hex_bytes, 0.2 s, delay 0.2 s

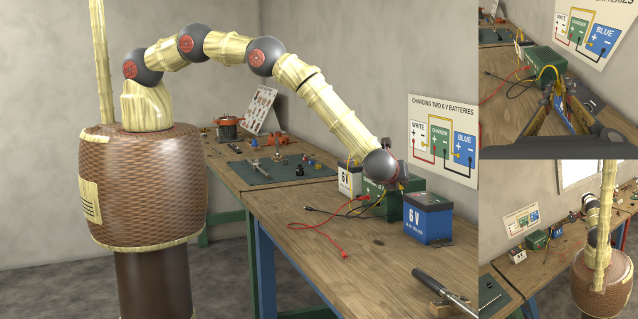R 441 462 1650, 40 38 83, 92 -18 -36, 11. Base. Camera 643, -1 22 98, 100 6 0

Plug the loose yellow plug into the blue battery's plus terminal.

8348848B57209528F5FF5800800800
